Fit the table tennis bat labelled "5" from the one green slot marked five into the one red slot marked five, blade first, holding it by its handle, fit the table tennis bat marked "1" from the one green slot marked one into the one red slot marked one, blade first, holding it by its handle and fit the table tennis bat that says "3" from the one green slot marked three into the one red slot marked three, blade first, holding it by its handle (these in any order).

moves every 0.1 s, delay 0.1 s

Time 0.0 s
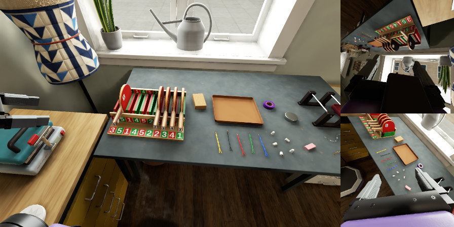C547 R638579306452560563549459577094e630584205 L405579329557561555432499573094e375603237

hold
L501502501500500502500
L501506502499499506496
L503511503498498512500
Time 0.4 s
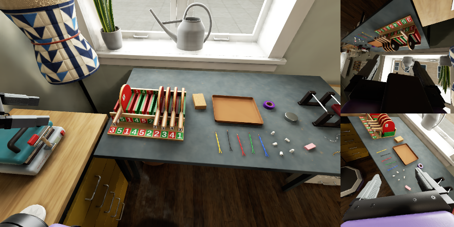C547 R638579306452560563549459577094e630584205 L405579329557561555432498573094e375603238

L504516504498497518495
L505520505497497522500
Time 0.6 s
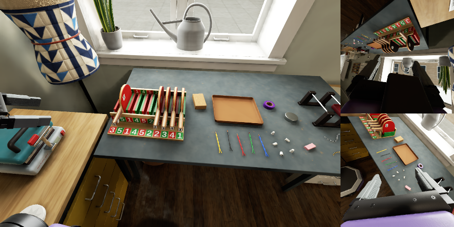C547 R638579306452560563549459577094e630584205 L406580329554564555431496572090e374602237

L506521506497496525497
L506522506497496526500
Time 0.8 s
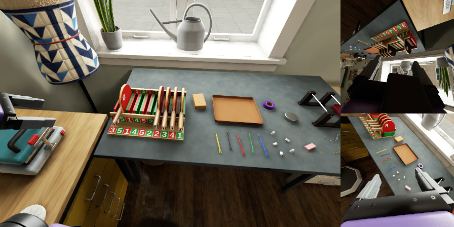C547 R638579306452560563549459577094e630584205 L407583330545570555431489571088e373600237

L506522506497496526500
L505522506497496525500
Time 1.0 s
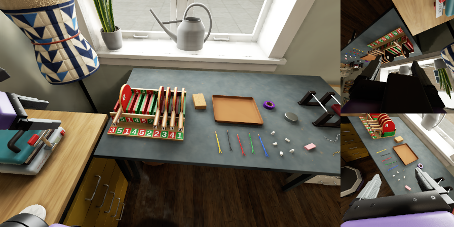C547 R638579306452560563549459577094e630584205 L407587331534577554431481570085e372597238

L505520505497496524496
L504517505498497521500
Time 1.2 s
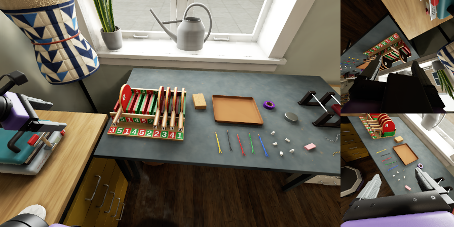C547 R638579306452560563549459577094e630584204 L408590332522582554433473569085e371594239

L504514504499497517497
L504514506502496515500
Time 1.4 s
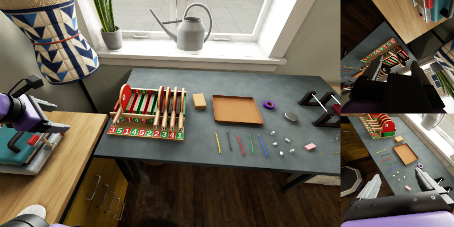C547 R638579306452560563549459577094e630584204 L409593333511584553436466568081e370590240

L505517509505495516496
L505519518508494518500
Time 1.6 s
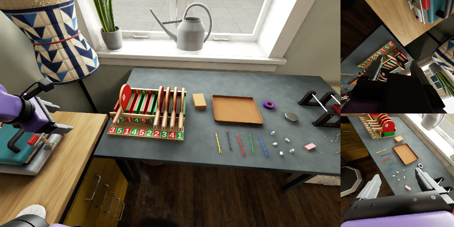C547 R638579306452560563549459577094e630584204 L410595334503585553437460567078e369588241

L505521527510493520496
L507523533511493521500
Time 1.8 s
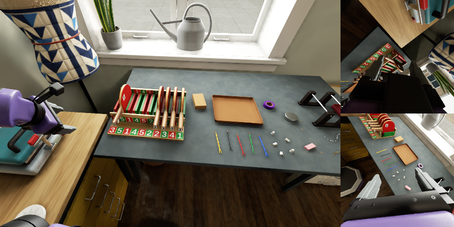C547 R638579306452560563549459577094e630584205 L410598336493583555439452564074e369586243

L510526534511493522496
L514529532514495520500
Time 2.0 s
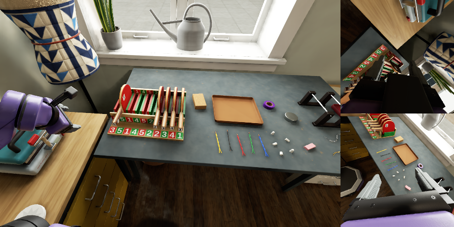C547 R638579306452560563549459577094e630584205 L411602341481578559443442558070e368583248

L516532530517499517496
L519535525520503515500
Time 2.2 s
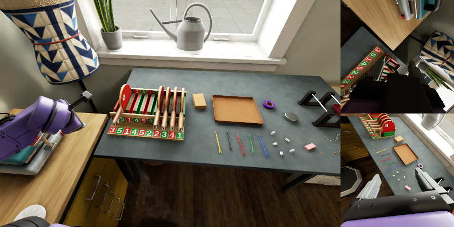C547 R638579306452560563549459577094e630584204 L412606346470572563448433553066e368579255

L520537519522506513496
L521535510522507512500
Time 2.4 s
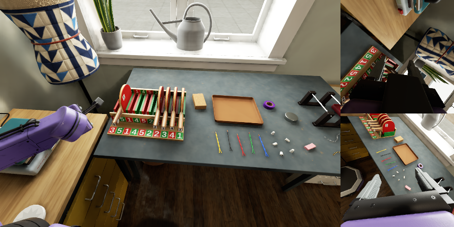C547 R638579306452560563549459577094e630584204 L415611350464562570455423546062e368576260

L520531502521508511500
L518524497518508509500
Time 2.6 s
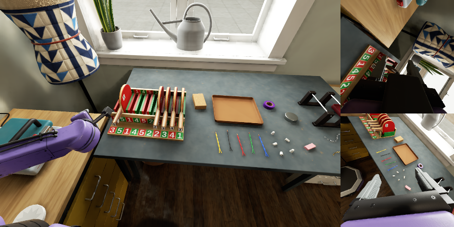C547 R638579306452560563549459577094e630584205 L418617353463551577462415537058e369576265

L514517495514507507496
L512512494512509506500
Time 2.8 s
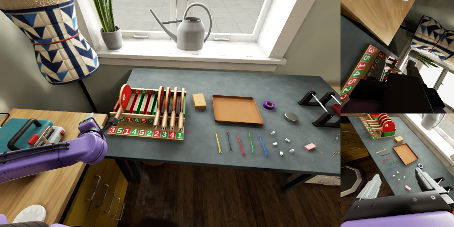C547 R638579306452560563549459577094e630584204 L421621353463540584468410529058e370576268

L510510494511512506497
L512508493511516507500
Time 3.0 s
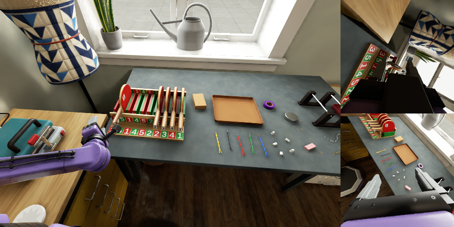C547 R638579306452560563549459577094e630584204 L423624352465533588472407524054e371576270

L514506491511519508500
L515506492512521509500
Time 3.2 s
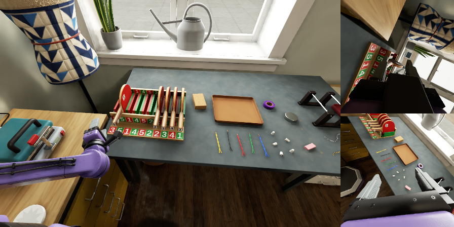C547 R638579306452560563549459577094e630584204 L425625351471527592477405521051e370577268

L516508496513521509495
L515511501513521509500
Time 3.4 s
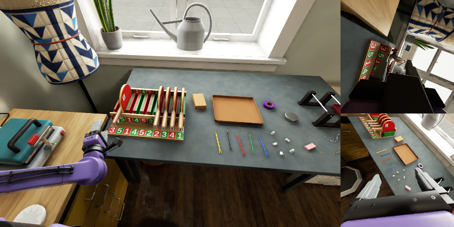C547 R638579306452560563549459577094e630584205 L427626350480520596484403517051e370578265

L515513504513521509500
L513512505511519508500
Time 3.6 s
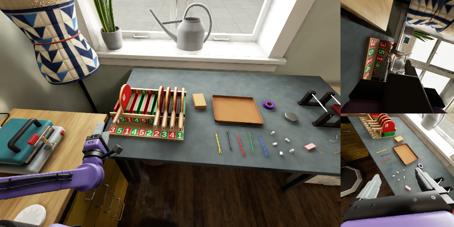C547 R638579306452560563549459577094e630584205 L429627350490512599490401511046e369578264

L511511505509515506500
L509513507506510504500
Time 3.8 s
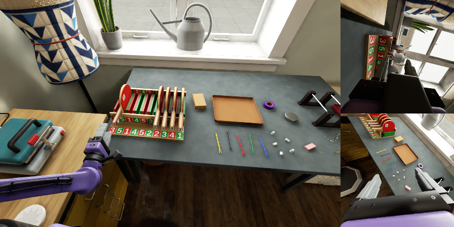C547 R638579306452560563549459577094e630584204 L432629350501505600496400505046e370578265

L508517512
L506517513501503501500
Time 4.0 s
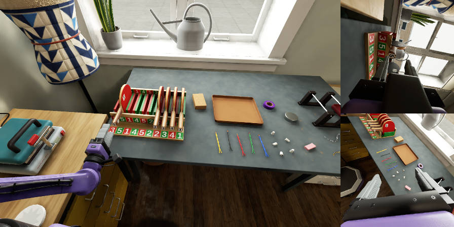C547 R638579306452560563549459577094e630584205 L433631351507501600499400501046e370578267

L504513511
L501508506
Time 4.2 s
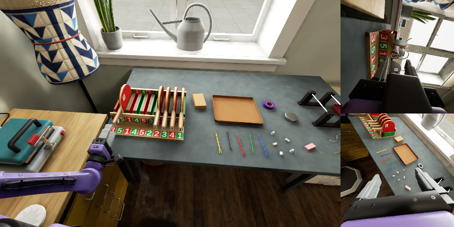C547 R638579306452560563549459577094e630584205 L434634354509500600500400500046e372579272

hold
hold
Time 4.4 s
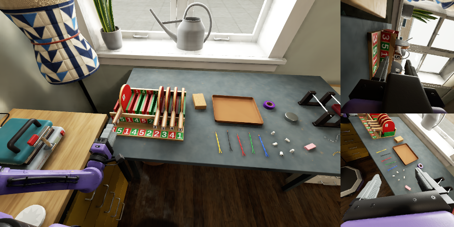C547 R638579306452560563549459577094e630584204 L434635355510500600500400500046e372579273

hold
hold
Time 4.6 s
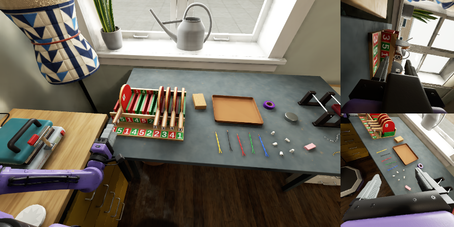C547 R638579306452560563549459577094e630584205 L434636355510500600500400500046e373579274

L500500511
L500499522
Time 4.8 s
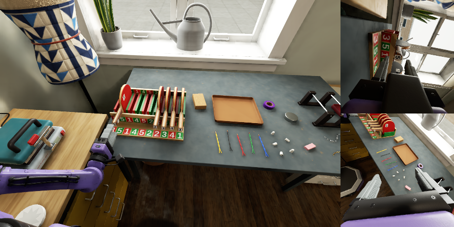C547 R638579306452560563549459577094e630584204 L434636355510500600500400500046e373579274

L501499532
L502499538
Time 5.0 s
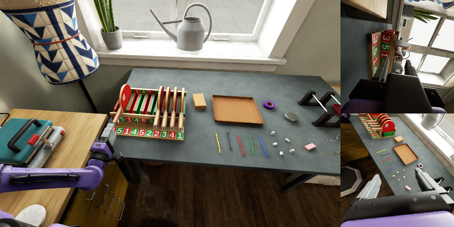C547 R638579306452560563549459577094e630584205 L434636357510500600500400500046e373579276

L504500540
L504500541e513500524
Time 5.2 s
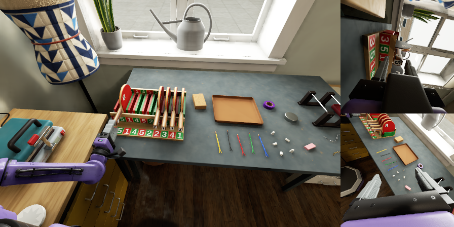C547 R638579306452560563549459577094e630584205 L435636363510500600500400500046e375579279

L504500538
L504499534
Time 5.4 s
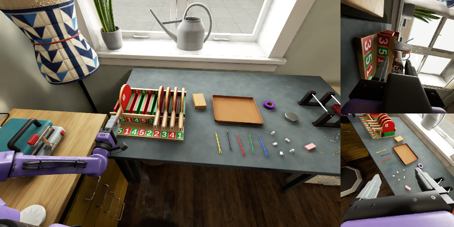C547 R638579306452560563549459577094e630584204 L435636369510500600500400500046e377578283

L503500524
L501499514
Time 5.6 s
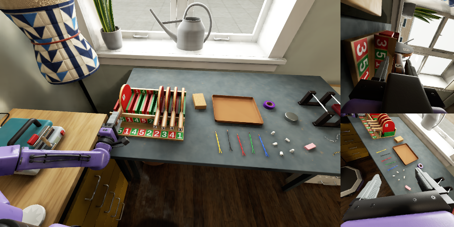C547 R638578306452560563549459577094e630584204 L436635375510500600500400500046e379578287

L500500506
hold
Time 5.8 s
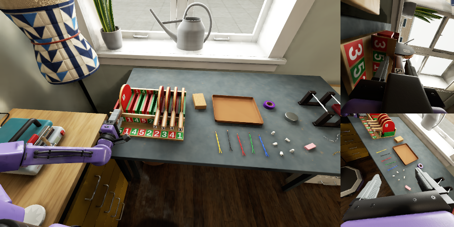C547 R638578306452560563549459577094e630584204 L436635378510500600500400500046e380578288

hold
L500500500500500500460
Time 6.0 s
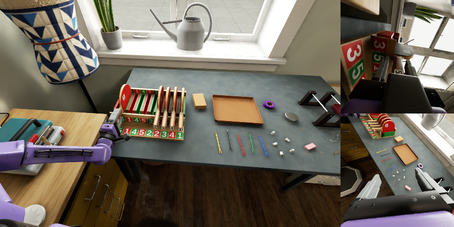C547 R638578306452560563549459577094e630584205 L436635379510500600500400500046e380578289

L500500500500500500460
L500500500500500500466
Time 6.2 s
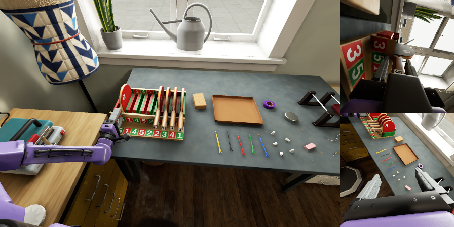C547 R638578306452560563549459577094e630584205 L436635379510500600500400500034e380578289

hold
hold
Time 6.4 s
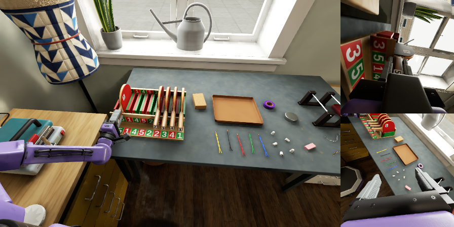C547 R638578306452560563549459577094e630584205 L436635379510500600500400500028e380578289

hold
L500490500
L500478500
L500459500
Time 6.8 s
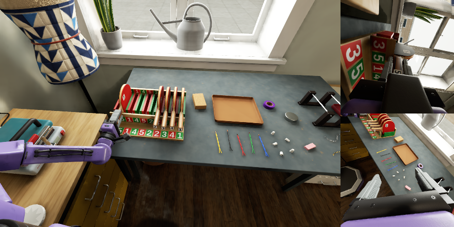C547 R638578306452560563549459577094e630584205 L436635379510500600500400501028e380578288

L501447499
L506445498
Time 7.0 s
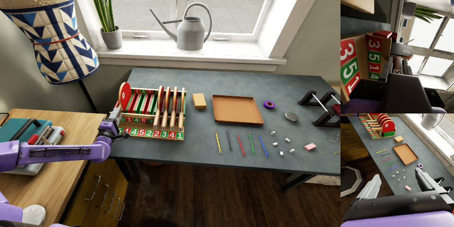C547 R638578306452560563549459577094e630584204 L436630379510501600500400501028e378577285

L515452498
L530467498
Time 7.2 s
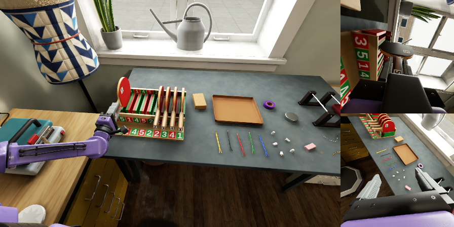C547 R638578306452560563549459577094e630584205 L436622379510501600500400501028e375575281

L544480497
Re500499500 L557490496e527495543
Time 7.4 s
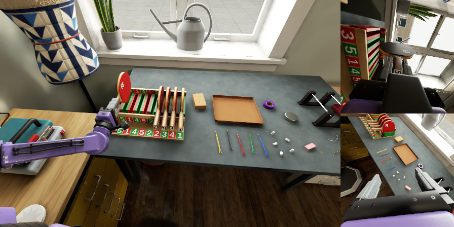C547 R638578306452560563549459577094e630584205 L440615379509501600500400501028e375574280

L562496495e534497549
L557503494e535499546
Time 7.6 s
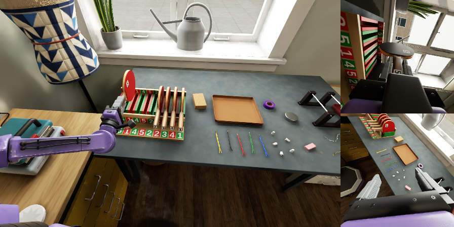C547 R638578306452560563549459577094e630584204 L448613378509501600500400501028e379573286

L545508495e532502538
Re500501501 L529516497501501500500e525506526
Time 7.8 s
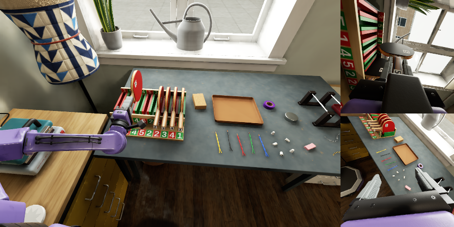C547 R638579306452560563549459577094e630584204 L457613377509501600500400501028e384573294

L515522498
L506519499
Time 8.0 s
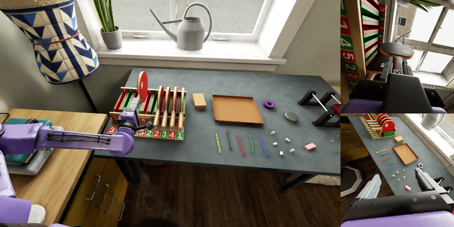C547 R638578306452560563549459577094e630584205 L463615377509501600500400501028e388573299

L502514499
hold
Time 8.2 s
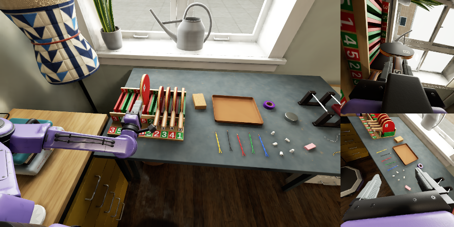C547 R638579306452560563549459577094e630584205 L465619377510500599500400500028e391575301

hold
hold
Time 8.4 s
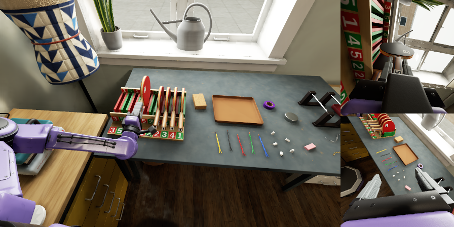C547 R638579306452560563549459577094e630584205 L465621377510500599500400500028e391575301

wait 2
L499503500
L499506500
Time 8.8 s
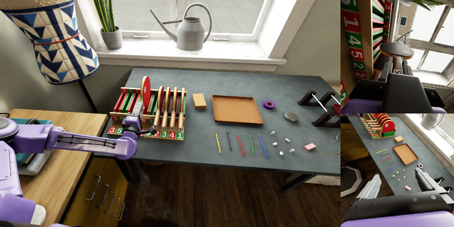C547 R638579306452560563549459577094e630584205 L465621377510500599500400500028e391575301

L498509500
L499510500
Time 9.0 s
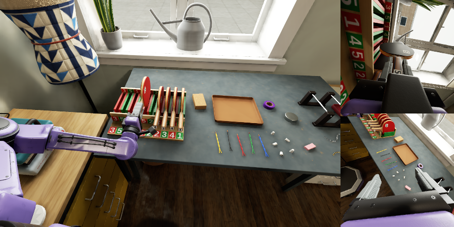C547 R638579306452560563549459577094e630584205 L465622377510500599500400500028e392576302

L499510500
L500509500
